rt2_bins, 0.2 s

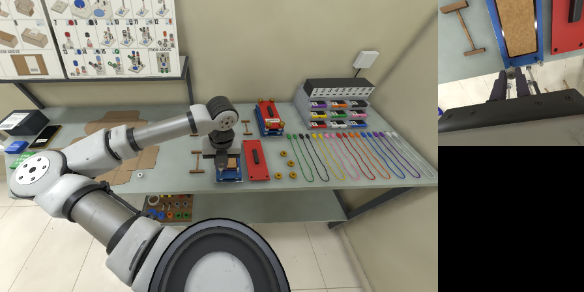R 556 -6 107, 0 0 -100, 4 -100 0, 17. Base. Head 0 50. Camera 247 0 578, 64 0 -77, 0 -100 0

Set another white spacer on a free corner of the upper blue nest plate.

0 128 128 125 128 128 128 232 128 128 128 128 128
